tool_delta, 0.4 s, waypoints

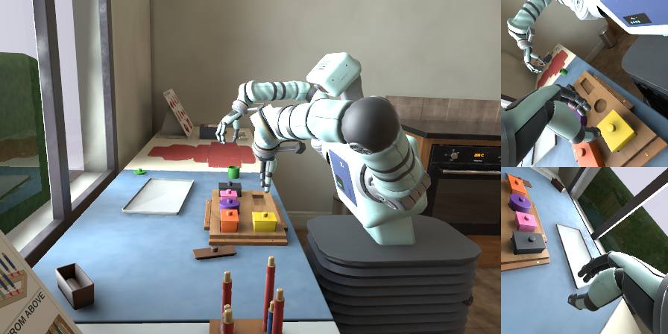R -68 275 1372, 0 100 -1, -83 -1 -56, 32, tips 13 17 105, 20 61 106, 6 62 105. L 56 306 945, 0 100 -1, 5 -1 -100, 32, tips 13 -17 105, 20 -61 106, 5 -62 106. Base. Camera 1247, 1 26 97, 100 -5 0

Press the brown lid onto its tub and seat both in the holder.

R500500500500500500501t500500500i500500500m500500500 L448624450494485471501t500500500i500500500m500500500 B500500500
